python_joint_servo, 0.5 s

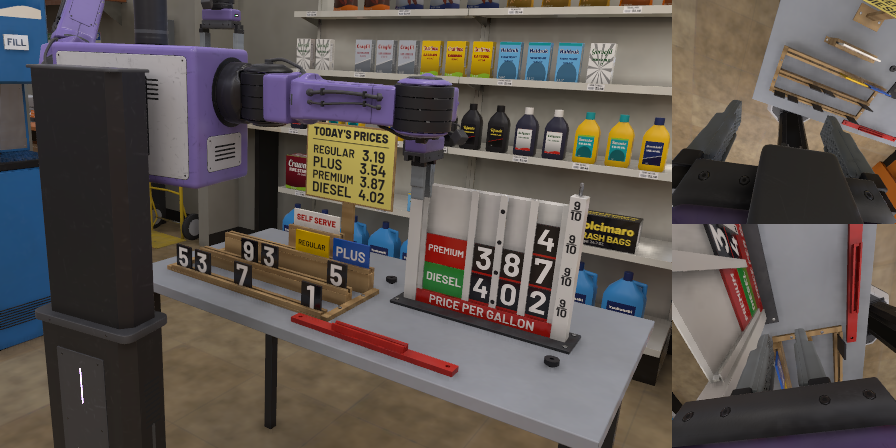R joints 92 99 88 119 -55 -110 -24, 379 -453 292, 0 -1 -100, -98 18 0, 26. L joints 153 16 33 73 9 -111 61, 530 180 564, 0 0 -100, 0 -100 0, 94. Torso joints 824. Base. Camera -872 -810 558, 88 39 -26, 42 -91 4
right.servo_j([1.610, 1.730, 1.540, 2.075, -0.957, -1.926, -0.420])
right.gripper.move(0.026)
left.servo_j([2.667, 0.275, 0.581, 1.268, 0.158, -1.935, 1.066])
left.gripper.move(0.094)
torso.move(0.824)
base.move(0.000, 0.000, 0.000)

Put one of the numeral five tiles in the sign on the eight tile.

right.servo_j([1.511, 1.522, 1.385, 2.279, -1.234, -1.659, -0.118])
left.servo_j([2.667, 0.271, 0.582, 1.255, 0.168, -1.950, 1.070])
torso.move(0.820)
